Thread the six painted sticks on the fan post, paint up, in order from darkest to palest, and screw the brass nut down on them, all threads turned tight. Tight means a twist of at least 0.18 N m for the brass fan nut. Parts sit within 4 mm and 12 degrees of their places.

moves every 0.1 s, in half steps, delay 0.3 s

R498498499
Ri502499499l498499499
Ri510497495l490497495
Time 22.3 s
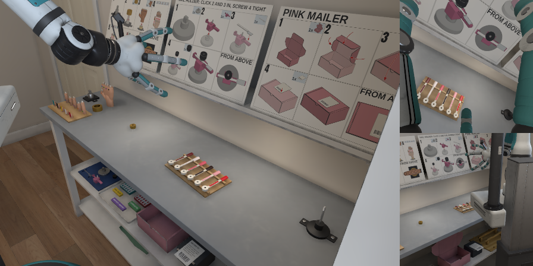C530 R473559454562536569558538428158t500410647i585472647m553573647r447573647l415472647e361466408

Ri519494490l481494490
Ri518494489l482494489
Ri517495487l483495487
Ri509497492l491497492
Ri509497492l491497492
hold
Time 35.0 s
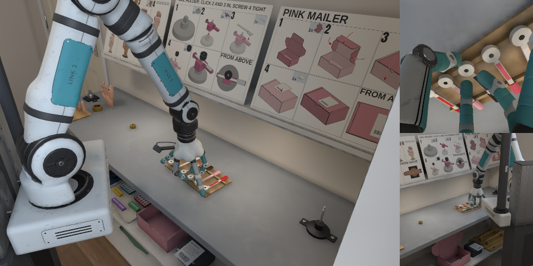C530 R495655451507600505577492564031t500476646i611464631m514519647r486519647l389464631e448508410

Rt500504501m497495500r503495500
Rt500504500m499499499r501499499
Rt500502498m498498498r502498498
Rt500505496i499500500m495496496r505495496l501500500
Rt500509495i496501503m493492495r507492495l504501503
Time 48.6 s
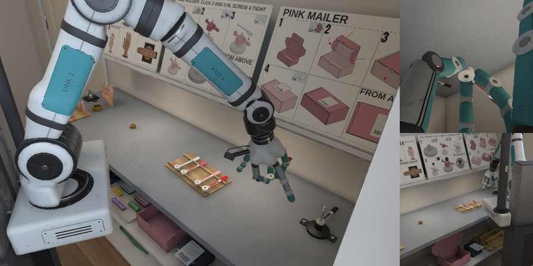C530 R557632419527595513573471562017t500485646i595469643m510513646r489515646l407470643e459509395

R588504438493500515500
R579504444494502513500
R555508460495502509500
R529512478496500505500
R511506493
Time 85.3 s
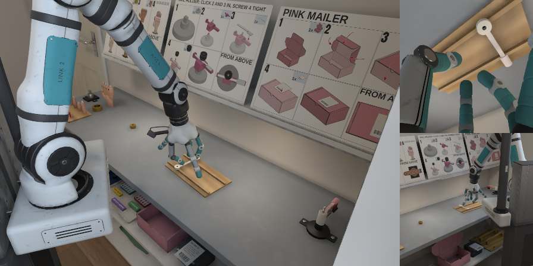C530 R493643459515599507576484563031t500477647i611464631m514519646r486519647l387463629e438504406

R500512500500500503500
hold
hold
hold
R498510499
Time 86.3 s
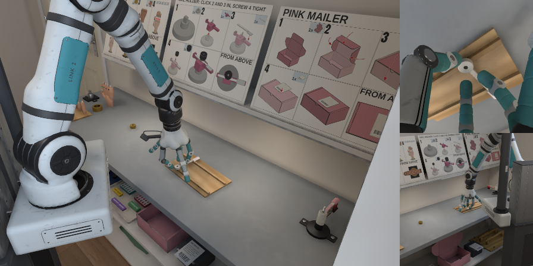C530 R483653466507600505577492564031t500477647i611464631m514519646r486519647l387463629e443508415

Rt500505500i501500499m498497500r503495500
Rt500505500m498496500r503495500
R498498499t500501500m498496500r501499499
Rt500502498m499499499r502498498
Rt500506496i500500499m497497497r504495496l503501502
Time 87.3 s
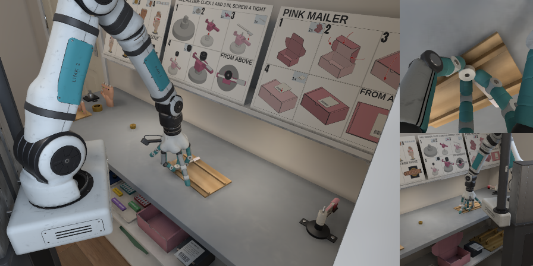C530 R483657466507600505576492564018t500484646i609465633m511515646r490514647l390464631e444509417

R561460455504500485500i496501503l506502504
R576464447506502484500t500508496i495501503r506494496l506502504
R579464444504502483500t500509495i499500501m495494496r506493496l507502504
R582464443504500480500t500510495m495493496r507492495l507502504
R582466443505500481500i499501501l507502504
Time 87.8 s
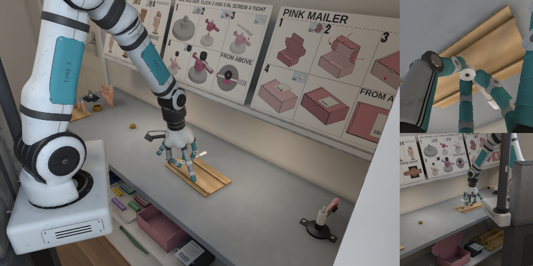C530 R488649462511599507576487564018t500484646i601467639m511515646r490513647l399467638e441506409

R583468442504500483500i499501501l505502503
R583468442504500483500i500500499m494493496l504501502
R585470443503502487500
R585474443502502488500
R584480440
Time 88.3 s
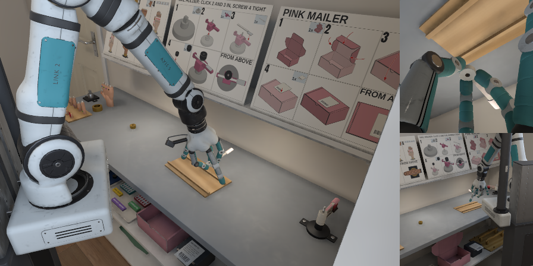C530 R513639446528595513572471562017t500485646i598468641m511514646r490513647l409470644e440503400

R584482440
R586488442499500502500
R586490442499500504500
R587494440496500507500
R587498440495500512500
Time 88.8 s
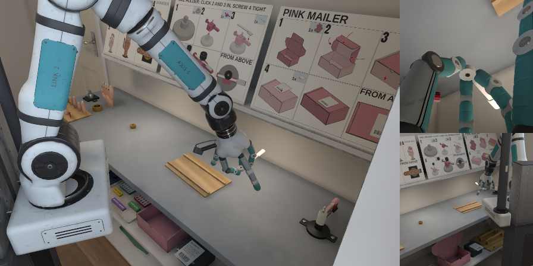C530 R537633431535593514570464561017t500485646i595469643m511514646r490513647l411471645e446505396

R587502440496500515500
R589502441494502516500
R587502443493502518500
R586504442493500518500
R582504443494500516500
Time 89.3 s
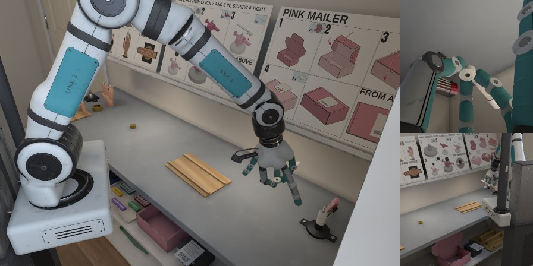C530 R561632415526596512573473563017t500485646i595469643m511514646r490513647l411471645e464512394

R574506450496500515500
R552508466497500510500
R528512479
R509506492
R500502497500500500500
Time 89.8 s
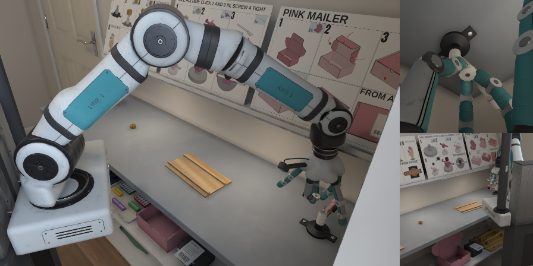C530 R584634401509599507576489564017t500485646i595469643m511514646r490513647l411471645e486529391

hold
hold
hold
hold
R498500499
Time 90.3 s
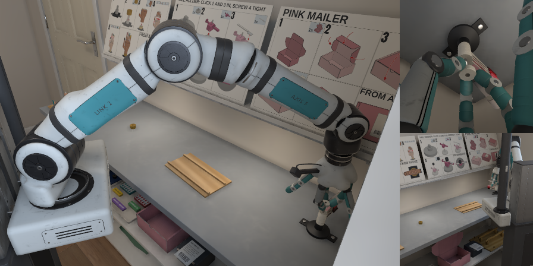C530 R588636398506600506577491564017t500485646i595469643m511514646r490513647l411471645e490534390

R500504497
R500506497
R498508499
R497514500
R497518500
R498518499m493494495r507494495
R498514499t500508496i504499498m495495497r505495497
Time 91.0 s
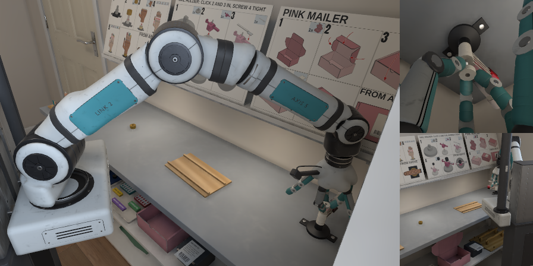C530 R588637398507600506577491564017t500485646i595469643m511514646r490513647l411471645e490534390

R498508499t500503499i501500499m498498499r502498499
R497504500t500499500i499500500m501500500r500501500
Ri498500501m501500500
Ri497501502m500501500r500501500
Rt500499500i498501502m500501500r500501500
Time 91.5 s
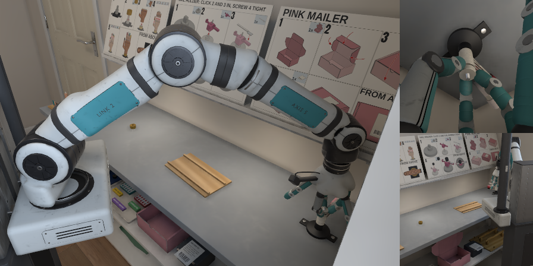C530 R588642398506600506577491564018t500484647i596469642m510515646r490513647l411471645e492536390

Rt500496500i502500499m502503500r498503500l496499498
Rt500493499i509497494m503505499r497505499l489497494
Rt500495499i510497493m503504500l487496492
Rt500498500i514495490m501502500l487496492
R498482499i508497493m500500501l489496492
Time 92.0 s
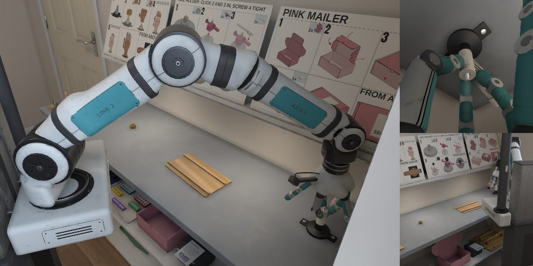C530 R588642398506600506577491564023t500481647i594469644m512516646r488515647l410471645e492536390

R498456499i505498496l491497493
R480450517499492492500i507498494l493498494
R449468546497480482500
R424484569498472475500
R410494579498468472500
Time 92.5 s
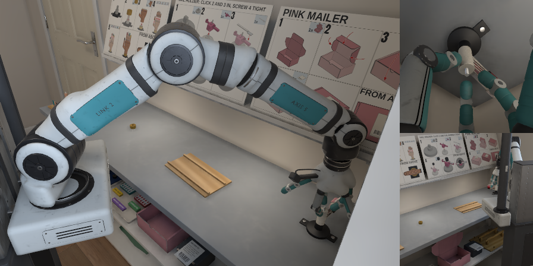C530 R588640398506600506577491564032t500477647i606465635m514520647r486519646l393465634e490534390

R406498583497466469500
R405500585496464471500
R402500585496462473500
R402500585497460476500
R405500585497460482500
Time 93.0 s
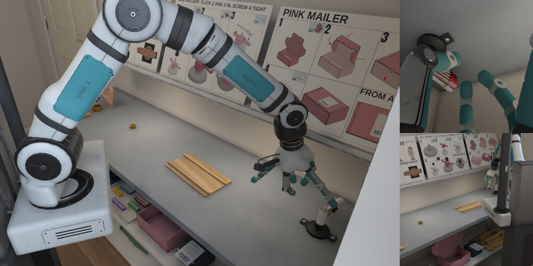C530 R569634416528596508554477581032t500477647i612464630m514519647r486519646l388464630e469515395

R405500585495458488500
R405500585495458490500
R405500588495458493500
R405498588493456496500
R405498588493456496500
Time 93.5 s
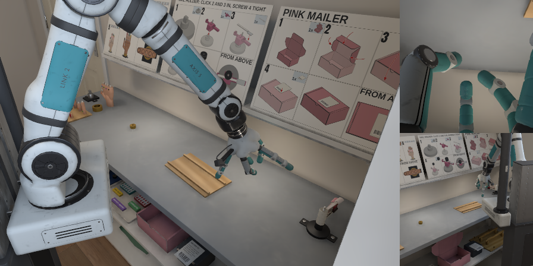C530 R543634439543589518515474595032t500477647i612464630m514519647r486519646l388464630e450506399

R405498588493456496500
R405498588494456495500
R405500588494456495500
R404500586494456495500
R404498589494456495500
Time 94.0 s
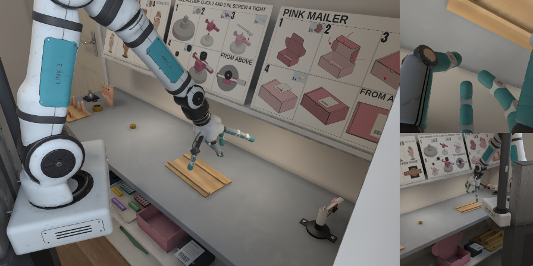C530 R520634461539588527478480596032t500477647i612464630m514519647r486519646l388464630e440504402

R404498589494456495500
R405500588494456495500
R405502588494456495500
R407502589494456495500
R407504589491456495500
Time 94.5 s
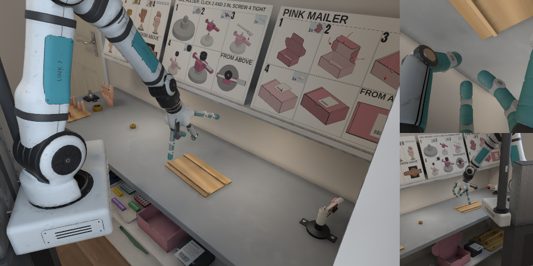C530 R494634485531588536440489580032t500477647i612464630m514519647r486519646l388464630e434504406

R407510589486458498500t500497500m502502500r499502500
R408514590482458500500t500496500r498502500
R410518589479460503500
R411522587475460505500m501501500
R411526587471462507500
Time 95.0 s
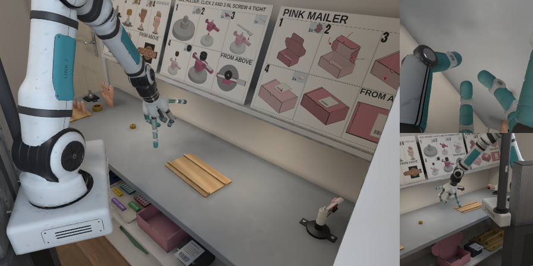C530 R465635511519590539411499546033t500476647i612464630m514520647r486520646l388464630e431507418

R411530587468462507500
R415532583466464506500
R423532573469468505500
R438532558476476506500
R466532531486486504500
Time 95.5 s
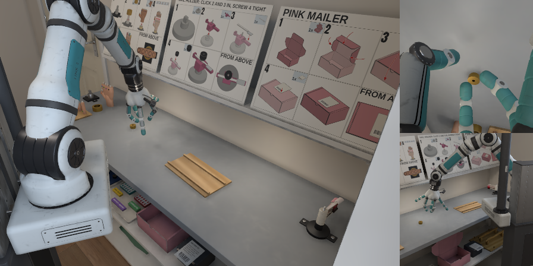C530 R440642535505598518401503510038t500473647i612464630m516521647r484521646l388464630e427520442

R488528511496494502500
R496512502
R498502499
hold
hold
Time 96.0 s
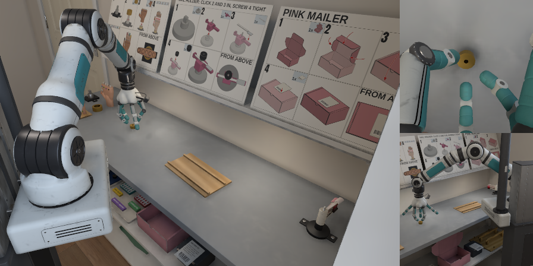C530 R426651547500600499400500491038t500473647i612464630m516521647r484521646l388464630e423537459

hold
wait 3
R504512495
R507526495t500502500m498498500r501500500
R504528495t500505500m496496500r503497500
R501520498t500505500m496496500
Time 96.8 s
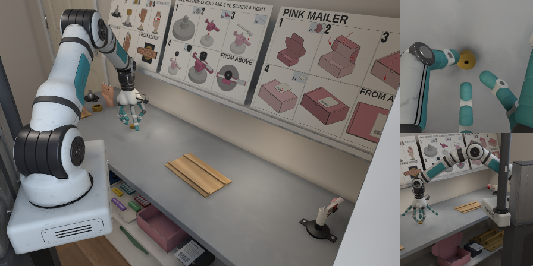C530 R426652547500600500400500491038t500473647i612464630m516521647r484521646l388464630e423538459

R500512497t500505500m496495500r503497500
R500506497t500505500m497495499r503496500
Rt500505500m497495499
Rt500503500m500499500r503496500
Rt500504498m498497498r502497498
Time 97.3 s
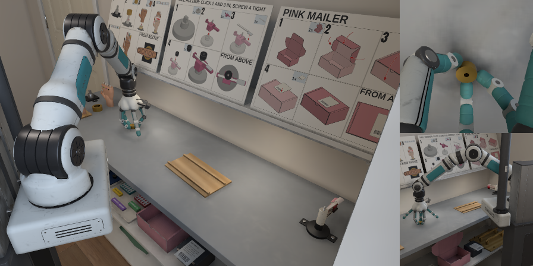C530 R427658547500600500400500491027t500479647i612464630m512517647r487518646l388464630e423540460

Rt500508495i498501502m495494496r504495496l505501504
Rt500509494i494502505m494493495r504494495l506502505
Rt500507496i492502507m496494497r503495497l506502505
R500492497m496494497r504495497l506502505
R501474496i494502505l506502505
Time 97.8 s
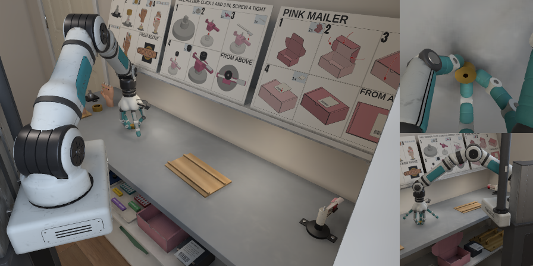C530 R427659547500600500400500491022t500482646i611464631m511515647r488517646l390464632e423540461

R509452489504500498500l506502504
R537444463515500494500m495494496l506502504
R564446436525502489500t500507496i498501501r504494497l506502504
R578450419529502488500t500508496l507502504
R582452415529502488500i499500501r505494497l507502504
